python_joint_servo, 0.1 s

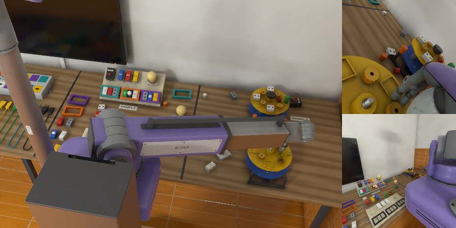R joints 65 77 205 37 -76 -95, 434 -552 100, -1 -1 -100, 94 35 -1, 30, tips 15 24 122, 24 70 123, 6 70 123, -8 31 78, -18 32 70. Torso joints 702. Base. Camera -623 -305 1312, 68 13 -72, 19 -98 0
arm.servo_j([1.127, 1.336, 0.205, 0.654, -1.324, -1.652])
arm.gripper.move(0.030)
arm.move_thumb(0.015, 0.024, 0.122)
arm.move_index(0.024, 0.070, 0.123)
arm.move_middle(0.006, 0.070, 0.123)
arm.move_ring(-0.008, 0.031, 0.078)
arm.move_little(-0.018, 0.032, 0.070)
torso.move(0.702)
base.move(0.000, 0.000, 0.000)

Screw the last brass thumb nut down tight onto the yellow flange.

arm.servo_j([1.101, 1.354, 0.266, 0.568, -1.660, -2.064])
arm.gripper.move(0.031)
arm.move_middle(0.006, 0.071, 0.123)
arm.move_ring(-0.008, 0.031, 0.077)
arm.move_little(-0.018, 0.033, 0.070)
